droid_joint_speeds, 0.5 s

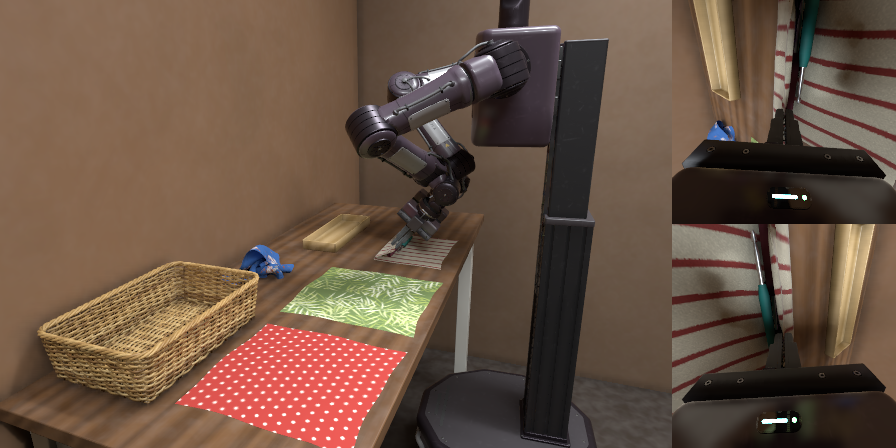R joints 83 -20 -145 115 -84 -50 158, 313 -67 41, 64 -5 -77, 77 -6 64, 2. L joints 67 24 -125 121 -54 -80 82, 321 74 41, 64 -5 -77, -76 6 -64, 2. Torso joints 778. Base. Camera 49 1356 489, 32 -90 -29, -95 -33 -3

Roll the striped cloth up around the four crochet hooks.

[-0.01, 0.00, 0.00, 0.00, -0.01, 0.00, 0.01, 0.97, -0.04, -0.01, -0.01, 0.00, 0.01, -0.04, 0.00, 0.98, 0.000, 0.000, 0.000, 0.000]
